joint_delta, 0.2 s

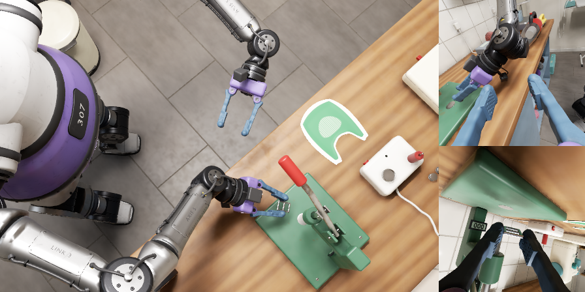R joints 90 25 -123 89 18 -62 -65, 675 -180 74, 87 -14 -47, 16 99 0, 25. L joints 85 23 -108 63 -2 64 -105, 545 -2 164, -28 -92 -26, -96 29 0, 46. Torso joints 299. Camera 528 -295 1207, -1 22 -97, 100 6 0

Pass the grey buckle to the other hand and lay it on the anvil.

R480477510464522461512492
